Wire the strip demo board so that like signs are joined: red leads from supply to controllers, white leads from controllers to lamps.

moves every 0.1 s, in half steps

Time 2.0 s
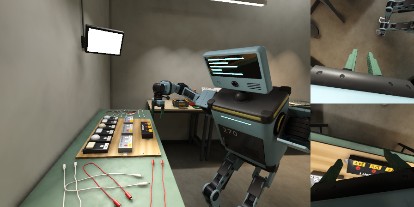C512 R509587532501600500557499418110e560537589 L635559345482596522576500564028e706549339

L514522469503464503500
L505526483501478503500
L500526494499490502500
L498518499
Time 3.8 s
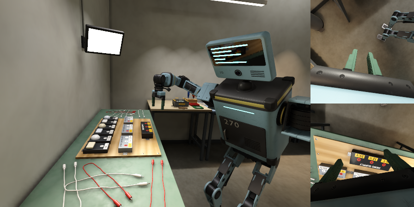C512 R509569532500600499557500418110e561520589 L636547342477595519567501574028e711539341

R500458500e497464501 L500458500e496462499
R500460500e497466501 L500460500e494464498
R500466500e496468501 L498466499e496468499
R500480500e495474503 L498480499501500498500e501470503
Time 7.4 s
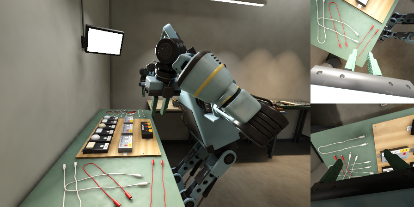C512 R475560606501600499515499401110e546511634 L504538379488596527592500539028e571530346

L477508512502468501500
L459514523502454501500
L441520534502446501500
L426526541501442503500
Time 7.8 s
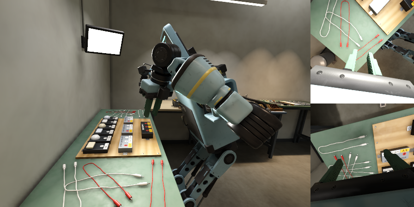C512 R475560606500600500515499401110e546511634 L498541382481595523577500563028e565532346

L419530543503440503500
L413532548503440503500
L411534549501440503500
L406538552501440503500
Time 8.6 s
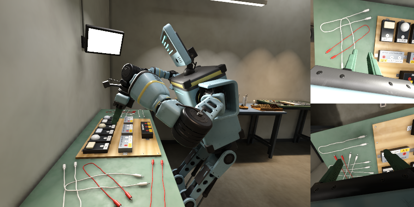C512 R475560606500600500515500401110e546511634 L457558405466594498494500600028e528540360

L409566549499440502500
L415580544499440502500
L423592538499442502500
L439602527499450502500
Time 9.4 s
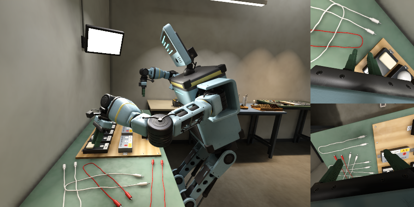C512 R474560606501600499515499401110e546511634 L432594417471593476436500577028e508555384

L499532497
L501516498
L501506498
hold
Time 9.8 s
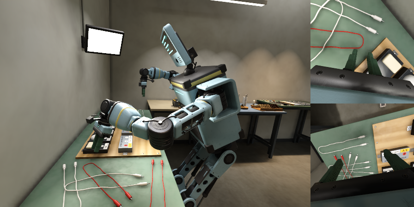C512 R475560606501600499515499401110e546511634 L432598416471593476436500577028e509557384

hold
hold
L492506493500504500493
L483516488500512500500
L478526484500522500500
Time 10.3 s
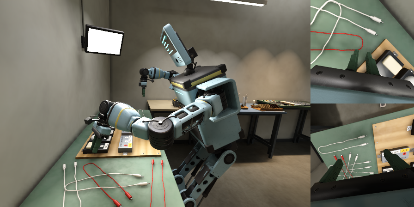C512 R475560606501600499515499401110e546511634 L431599415471593477437500578021e509557384

L478534484500528500500
L483542486500520500500
L490544491500510500500
L495534496
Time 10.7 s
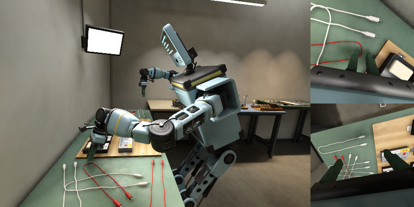C512 R475560606501600499515499401110e546511634 L426608412468593482451500587021e510560383

L496520499
L499510502
L500504500
hold
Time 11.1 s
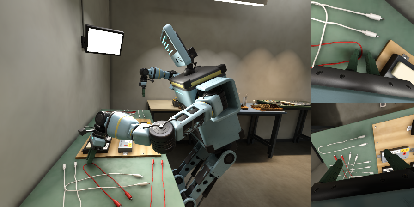C512 R475560606501600499515499401110e546511634 L426611412468593482451500587021e510561384

hold
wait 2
L500504500
L500508500
L500510500
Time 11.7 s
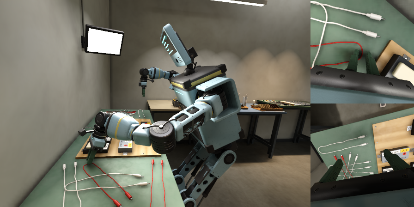C512 R475560606501600499515499401110e546511634 L426612412468593482451500587021e511561384

L499508502
L499508502
L500510500
L501510498
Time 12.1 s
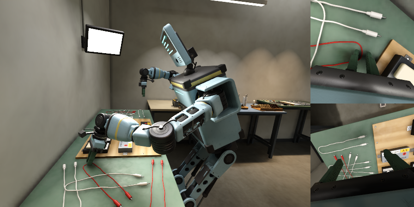C512 R475560606500600499515499401110e546511634 L426613412467593482451500587021e511562384

L500500500
hold
L500500500
hold
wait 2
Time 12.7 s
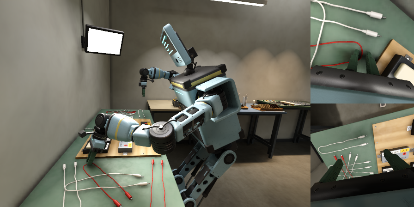C512 R475560606501600499515499401110e546511634 L426613412468593482451500587021e511562384

L501502498
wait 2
L501502498500500500480
hold
L499502502500500500500
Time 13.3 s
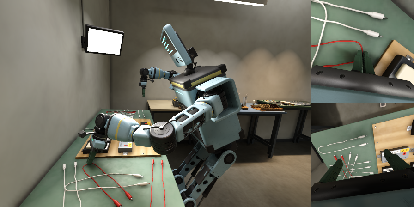C512 R475560606500600499515499401110e546511634 L426613411468593481451500587002e511562384

L499502504
hold
hold
L496492507
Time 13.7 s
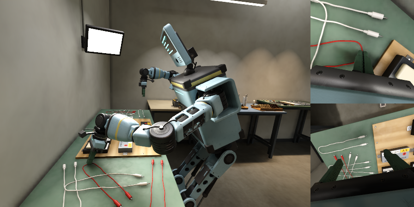C512 R475560606501600499515499401110e546511634 L426613412468593481451501587002e511562384

L493476510502500501500
L487450515
L481428521
L469402532
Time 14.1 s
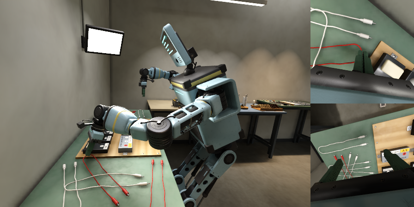C512 R475560606501600499515499401110e546511634 L424604415467593482450500587002e508558386

L459384544
L453378550
L450380551501502498500
L451378549
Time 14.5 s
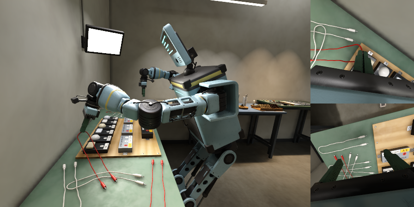C512 R475560606501600500515499401110e546511634 L412575426468593482451500587002e497543398

L457378543
L476376522500500500500
L503382497
L540416460
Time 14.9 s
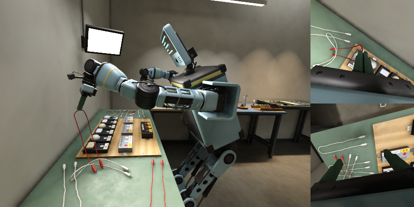C512 R475560606501600499515499401110e546511634 L410549429468593482451500587002e493526410

L569458430
L585476412503500499500e545506380
L592470408e562482377
L591450412501500496500e573448391
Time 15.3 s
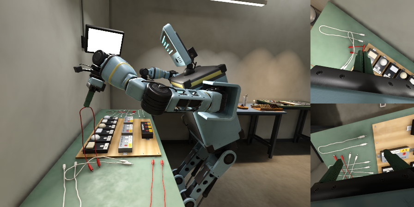C512 R474560606500600499515499401110e546511634 L428542410468593483451499587002e503525386

L584428422e576424413
Re498502499 L563408442e562408451
L538398466e542406488
L515398486e522412516
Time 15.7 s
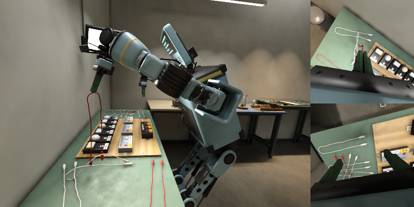C512 R475559606500600499515499401110e546511634 L439525400469594484451499587002e515506375

L502416501e507430530
L496440505e502454528
L495462503e498474520
L498482499
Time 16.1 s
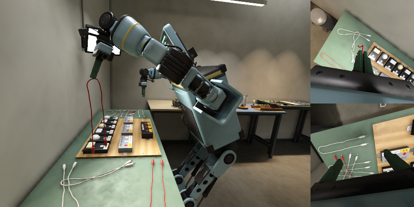C512 R475560606501600499515499401110e546511634 L439511400470594484451499587002e516496380

hold
hold
hold
hold
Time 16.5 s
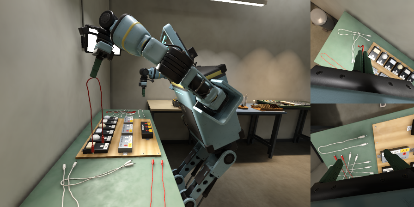C512 R475560606501600499515499401110e546511634 L439510400470594483451499587002e516495381

hold
hold
hold
hold
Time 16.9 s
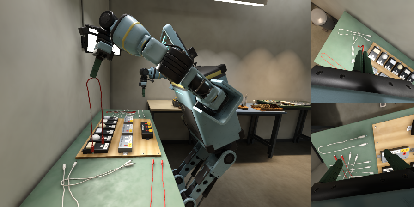C512 R475560606501600499515499401110e546511634 L439510400470594483451499587002e516495381

hold
hold
hold
hold
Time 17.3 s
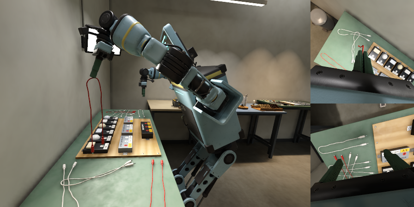C512 R475560606501600499515499401110e546511634 L439510400470594483451499587002e516495381

hold
hold
hold
hold
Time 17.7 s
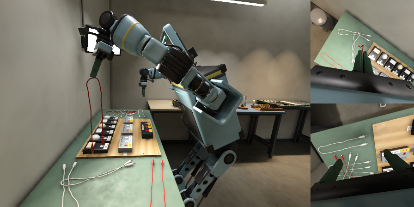C512 R475560606501600499515499401110e546511634 L439510400470594483451499587002e516495381

hold
hold
hold
hold
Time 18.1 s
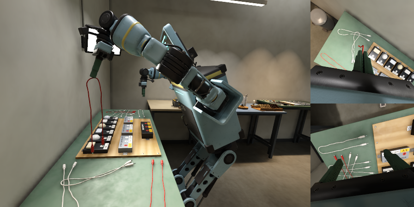C512 R475560606501600499515499401110e546511634 L439510400470594483451499587002e516495381

hold
L494506504
L491514510
L485522514499500497500
L482526517
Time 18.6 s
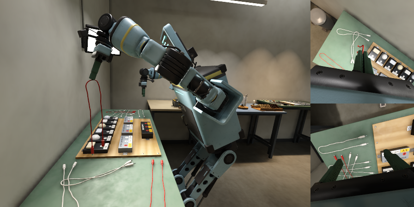C512 R475560606501600499515499401110e546511634 L437513402470594483451500587002e515496382

L481528521500500500500
L481530521
L481530519
L479530521
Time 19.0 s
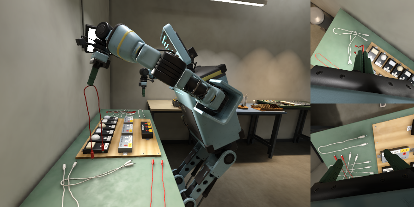C512 R475560606501600499515499401110e546511634 L433519406470594483451500587002e512499384

L479532521
L481532519
L487536515
L494542504
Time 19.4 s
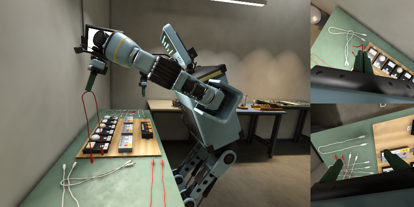C512 R475560606501600499515499401110e546511634 L429526410471594483451500587002e509502386

L509552484503500499500
L524564466503500497500
L538574447504500495500
L547582439502500494500
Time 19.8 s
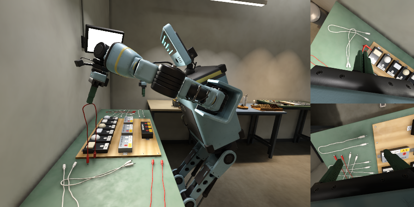C512 R475560606501600499515499401110e546511634 L433539404472595484451500587002e513509377

L552584437502500494500
L550586436504500495500e556538438
L550584434504500495500
L550584434502500494500
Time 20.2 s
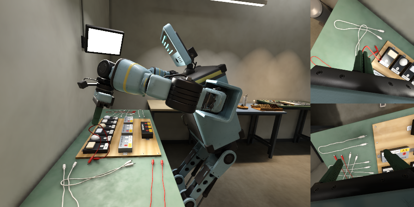C512 R475560606500600499515499401110e546511634 L443556392475596486451500587002e525518363

L550586434502500494500
L550586434504500495500
L550584436504500495500
L550584434502500494500
